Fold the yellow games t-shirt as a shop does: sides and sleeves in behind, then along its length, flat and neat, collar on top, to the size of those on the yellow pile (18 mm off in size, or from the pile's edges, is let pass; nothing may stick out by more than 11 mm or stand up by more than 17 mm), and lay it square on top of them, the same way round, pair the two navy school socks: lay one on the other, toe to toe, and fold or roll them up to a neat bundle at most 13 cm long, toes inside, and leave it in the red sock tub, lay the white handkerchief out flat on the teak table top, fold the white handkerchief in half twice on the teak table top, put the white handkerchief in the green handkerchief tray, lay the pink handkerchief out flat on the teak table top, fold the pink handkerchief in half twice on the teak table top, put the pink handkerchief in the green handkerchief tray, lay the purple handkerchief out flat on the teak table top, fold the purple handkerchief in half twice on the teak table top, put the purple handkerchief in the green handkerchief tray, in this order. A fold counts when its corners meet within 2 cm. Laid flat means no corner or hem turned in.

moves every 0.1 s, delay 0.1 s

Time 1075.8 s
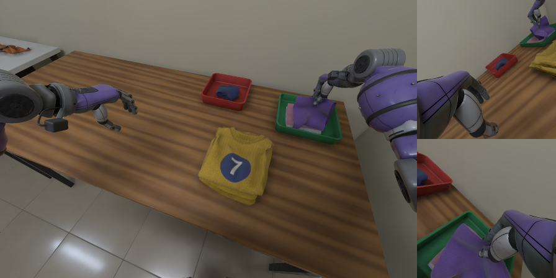C552 R601598373500600500511500599000t517540625i521554627m504552626r488543619e595563276 L439582333511597519451522416049t515485624i521421625m503420626r487420622e380556243 E500552

hold
hold
hold
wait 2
R500496499
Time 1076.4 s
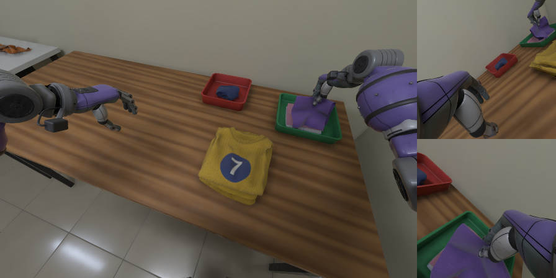C552 R601599373500600500511500599000t517540625i521554627m504552626r488543619e594563276 L439582333512597519451522416049t515485624i521421625m503420626r487420622e380556243 E500552

R499493498
R499491497
R499490496
R499490495
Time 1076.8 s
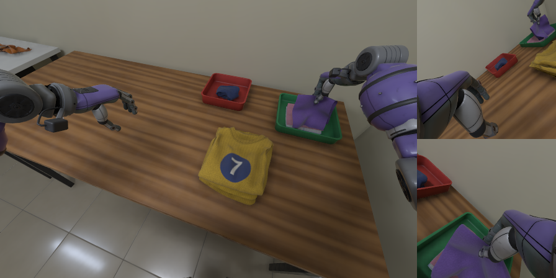C552 R601596372500600500511500599000t517540625i521554627m504552626r488543619e595563276 L439582333512597519451522416049t515485624i521421625m503420626r487420622e380556243 E500552

R498489494
R498489494
R498487494500499500500
R498486494
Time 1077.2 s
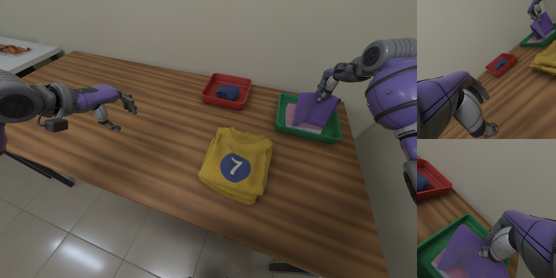C552 R600591370500600500511500599000t517540625i521554627m504552626r488543619e597563274 L439582333512597519451522416049t515485624i521421625m503420626r487420622e380556243 E500552

R498485493
R498485492500499500500
R497487491
R497490489499499500500
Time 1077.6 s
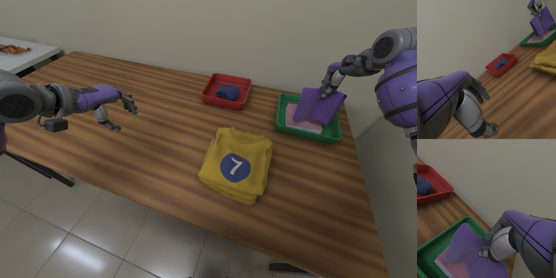C552 R599585367500600501510499600000t517540625i521554627m504552626r488543619e599562273 L439582333512597519451522416049t515485624i521421625m503420626r487420622e380556243 E500552

R497492487
R496494485500499500500
R495494483500499500500
R494496481
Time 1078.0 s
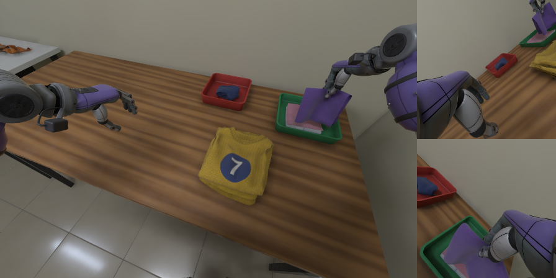C552 R597582361501600500509500600000t517540625i521554627m504552626r488543619e602562269 L439582333512597519451522416049t515485624i521421625m503420626r487420622e380556243 E500552

R494497480
R494499480
R495501481500499500500
R495503482
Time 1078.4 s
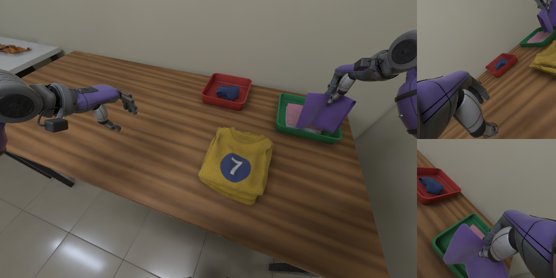C552 R595580353501600500508499600000t517540625i521554627m504552626r488543619e606563263 L439582333512597519451523416049t515485624i521421625m503420626r487420622e380556243 E500552

R495506482e509500483
R495508485
R496510489
R498512493
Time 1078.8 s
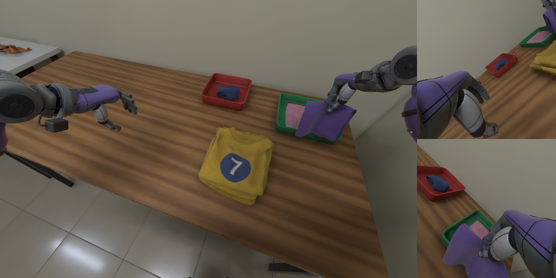C552 R593583346501600501507499600000t517540625i521554627m504552626r488543619e609564256 L439582333512597519451523416049t515485624i521421625m503420626r487420622e380556243 E500552

R500514496499500501500
R500515498
R499516499
R500513501
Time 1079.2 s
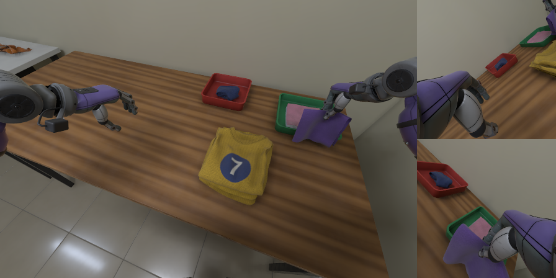C552 R592589344500600500508500600000t517540625i521554627m504552626r488543619e610566252 L439583333512597519451522416049t515485624i521421625m503420626r487420622e380556243 E500552

R501511503
R502508508500501500500
R503506513
R504505516
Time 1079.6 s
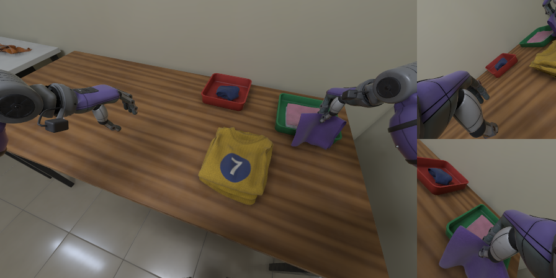C552 R593594346500600500508500600000t517540625i521554627m504552626r488543619e609568252 L439582333511597519451522416049t515485624i521421625m503420626r487420622e380556243 E500552

R505505516
R505504515500501499500
R504503514501502499500
R503503514501502500500
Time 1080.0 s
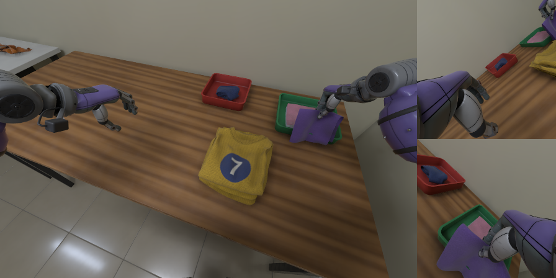C552 R595596353500600499509501600000t517540625i521554627m504552626r488543619e606569258 L439582333511597519451522416049t515485624i521421625m503420626r487420622e380556243 E500552

R504503513500502500500
R504503513
R504502513500501500500
R504502512501502500500
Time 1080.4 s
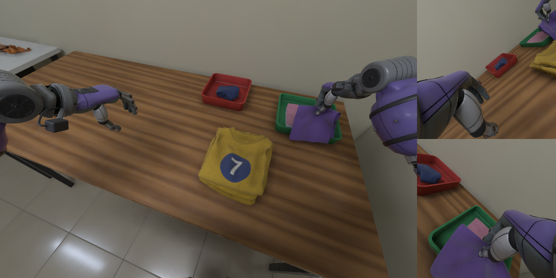C552 R597597359500600499512501599000t517540625i521554627m504552626r488543619e603568263 L439582333511597519451522416049t515485624i521421625m503420626r487420622e380556243 E500552

R503502512
R503502511500501500500
R503501510500501500500
R502500507
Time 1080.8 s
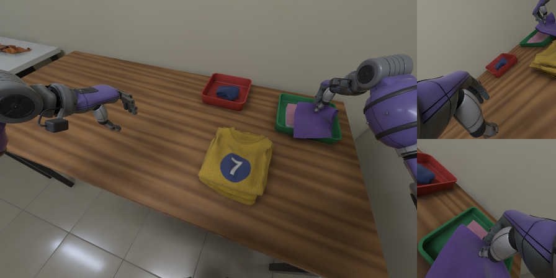C552 R598598364500600500514500599000t517540625i521554627m504552626r488543619e600568267 L439582333511597519451522416049t515485624i521421625m503420626r487420622e380556243 E500552

hold
hold
hold
hold
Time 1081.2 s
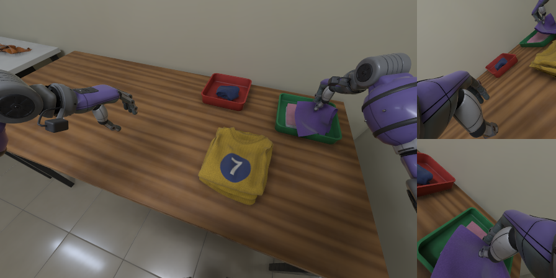C552 R598598365500600500514500599000t517540625i521554627m504552626r488543619e599567268 L439582333511597519451522416049t515485624i521421625m503420626r487420622e380556243 E500552

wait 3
R501501503
R502502506
R503502509500501500500
R503503510
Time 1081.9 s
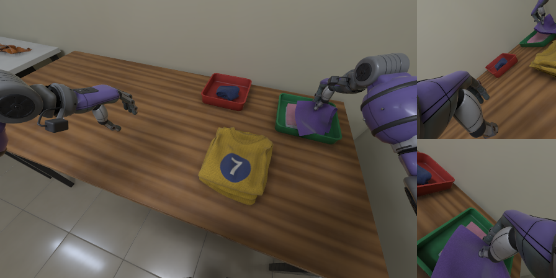C552 R599598366500600500514500599000t517540625i521554627m504552626r488543619e598567269 L439582333511597519451522416049t515485624i521421625m503420626r487420622e380556243 E500552

R503504511
R503504512500501500500
R503505513
R504506513500501499500
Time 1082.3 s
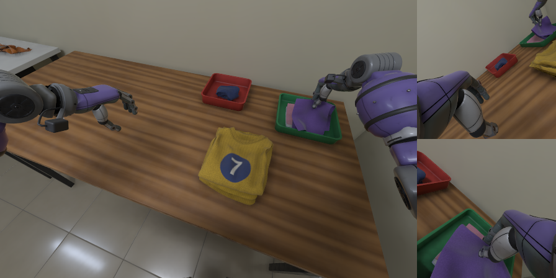C552 R600600371500600500516500599000t517540625i521554627m504552626r488543619e595566274 L439582333511597519451522416049t515485624i521421625m503420626r487420622e380556243 E500552

R504508513500501499500
R504509513500502500500
R503509513501502500500
R503510513501502500500
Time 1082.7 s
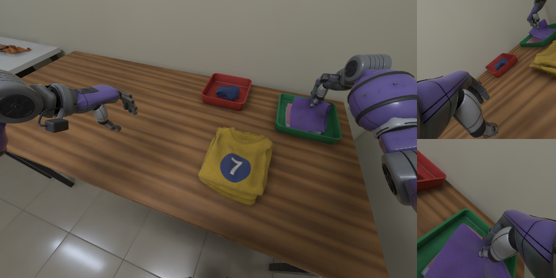C552 R602604377500600499518501598000t517540625i521554627m504552626r488543619e591563279 L439582333511597519451522416049t515485624i521421625m503420626r487420622e380556243 E500552

R503511512501502499500
R503511512501503499500
R502511511
R502512510501502500500
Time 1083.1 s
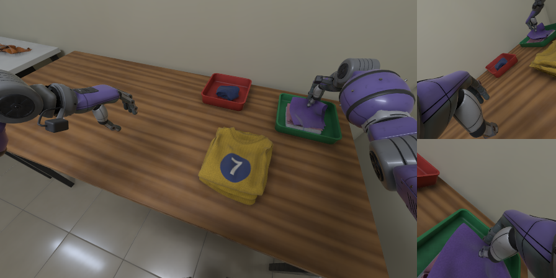C552 R603608382500600500521499598000t517540625i521554627m504552626r488543619e586561284 L439582333511597519451522416049t515485624i521421625m503420626r487420622e380556243 E500552

R502511508502502500500
R502510507502502499500
R502510506501502499500
R501509505501502500500
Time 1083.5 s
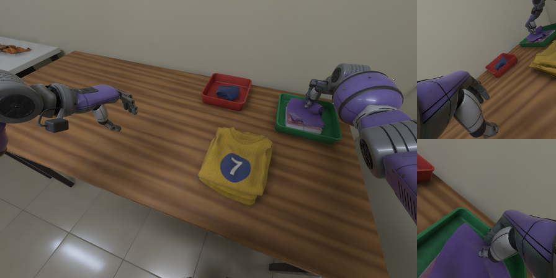C552 R604613386501600502524497597000t517540625i521554627m504552626r488543619e581557289 L439582333511597519451522416049t515485624i521421625m503420626r487420622e380556243 E500552

R501508503501502500500
R501507502
hold
hold
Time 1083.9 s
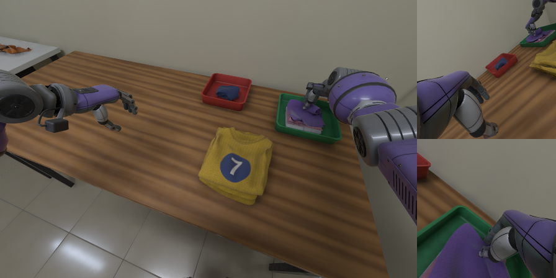C552 R605616387501600503526497597000t517540625i521554627m504552626r488543619e577553292 L439582333511597519451522416049t515485624i521421625m503420626r487420622e380556243 E500552

hold
hold
R500498499
R499495497
R499493496
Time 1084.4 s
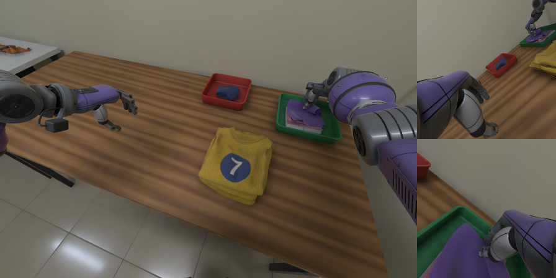C552 R605616387501600503526496597000t517540625i521554627m504552626r488543619e578554292 L439583333512597519451522416049t515485624i521421625m503420626r487420622e380556243 E500552

R500492495500499500500
R499490495500498500500
R499490494
R498489493500499500500
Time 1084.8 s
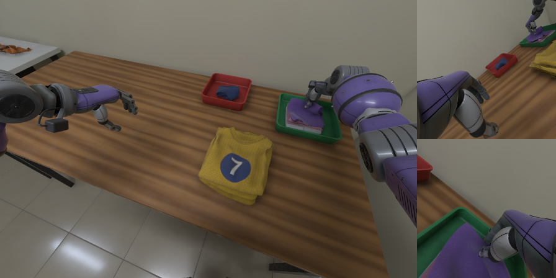C552 R604612385501600504525496597000t517540625i521554627m504552626r488543619e583559287 L439582333512597519451522416049t515485624i521421625m503420626r487420622e380556243 E500552

R498488492500499500500
R497487491500498500500
R497486490500497500500
R497485490500497500500
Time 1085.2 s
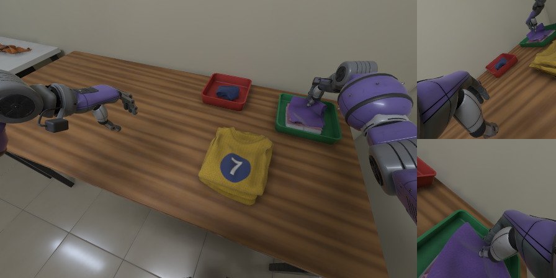C552 R603607382502600504523496597000t517540625i521554627m504552626r488543619e587563282 L439583333512597519451522416049t515485624i521421625m503420626r487420622e380556243 E500552

R497484489499497500500
R497485489499497501500
R497483490500497501500
R497482489501498500500
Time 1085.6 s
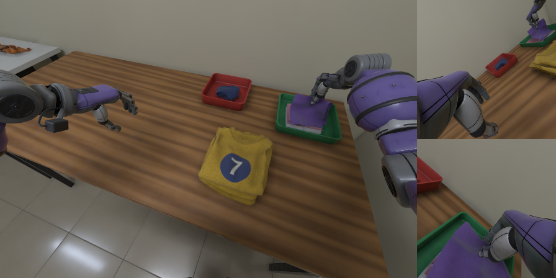C552 R602601377501600504518496598000t517540625i521554627m504552626r488543619e592564278 L439582333512597519451522416049t515485624i521421625m503420626r487420622e380556243 E500552

R497481489502498500500
R498481490503497500500
R498482493503497500500e511497491
R499482496504497500500
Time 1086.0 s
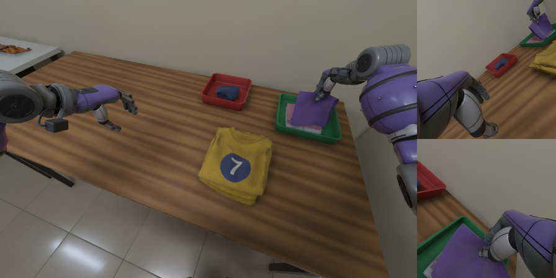C552 R601593373502600507515493599000t517540625i521554627m504552626r488543619e596565273 L439582333512597519451523416049t515485624i521421625m503420626r487420622e380556243 E500552

R499482499504497499500
R500483502505497499500
R501484504506497500500
R502487504506497500500
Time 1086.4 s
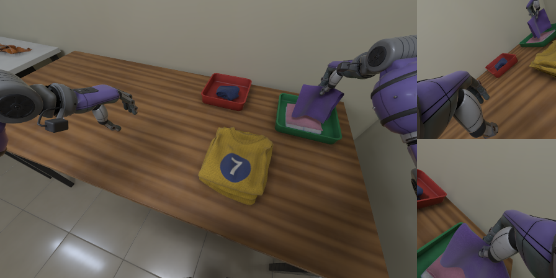C552 R600585372502599513511486599000t517540625i521554627m504552626r488543619e599563271 L439582333512597519451522416049t515485624i521421625m503420626r487420622e380556243 E500552

R502491505506497500500
R502495507506498500500
R503498508507498499500
R504499509507498499500
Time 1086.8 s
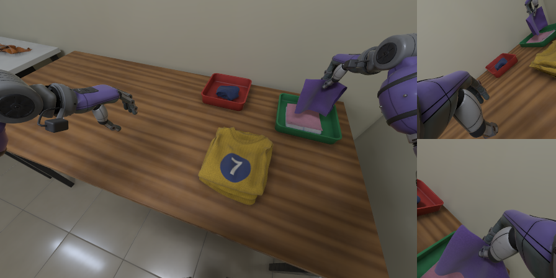C552 R601581375502597522507478597000t517540625i521554627m504552626r488543619e600563270 L439582333512597519451522416049t515485624i521421625m503420626r487420622e380556243 E500552

R504499510507498500500
R503500511506498500500
R503500511505498500500t505545472
R503500511505499500500
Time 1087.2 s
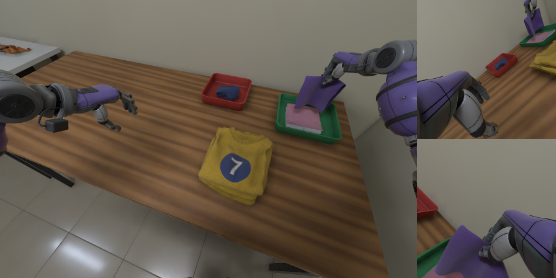C552 R603580380501595532504468595000t517540625i521554627m504552626r489543619e599564270 L439582333511597519451522416049t515485624i521421625m503420626r487420622e380556243 E500552

R503500510505499500500
R502500506
hold
hold
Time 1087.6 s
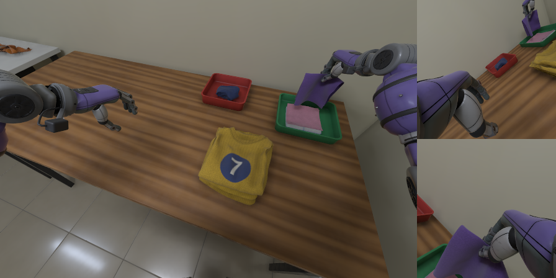C552 R604580384501593537502463593000t517540625i521554627m504552626r489543619e598564272 L439582333511597519451522416049t515485624i521421625m503420626r487420622e380556243 E500552

hold
hold
hold
hold
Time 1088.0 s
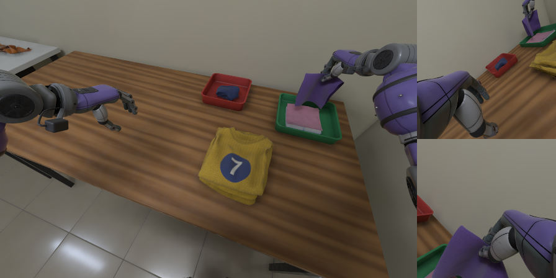C552 R604580384501593538502462593000t517540625i521554627m504552626r489543619e598564272 L439582333512597519451522416049t515485624i521421625m503420626r487420622e380556243 E500552

hold
hold
hold
hold
